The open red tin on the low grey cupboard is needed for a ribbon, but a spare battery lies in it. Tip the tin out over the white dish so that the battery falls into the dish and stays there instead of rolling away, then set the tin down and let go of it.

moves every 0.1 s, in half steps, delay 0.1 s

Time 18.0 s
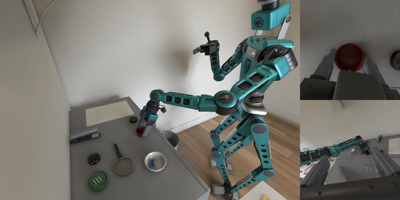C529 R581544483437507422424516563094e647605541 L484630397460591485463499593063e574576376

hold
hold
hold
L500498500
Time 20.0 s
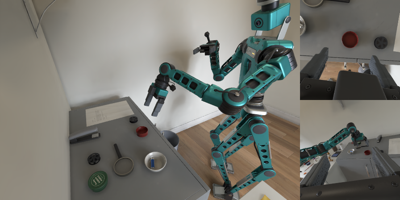C529 R581544483437507422424516563094e646605541 L496599401460591485463499593094e574569366

hold
hold
hold
hold
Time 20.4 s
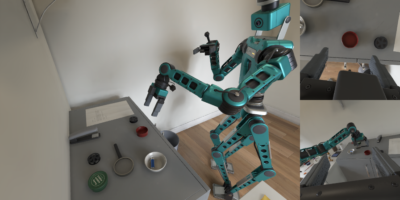C529 R581544483437507422424516563094e646605541 L496599401460591485463499593094e574569366

hold
hold
hold
hold
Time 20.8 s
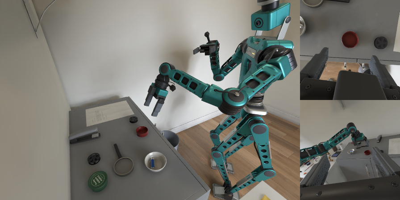C529 R581544483437507422424516563094e646605541 L496599401460591485463499593094e574569366

done
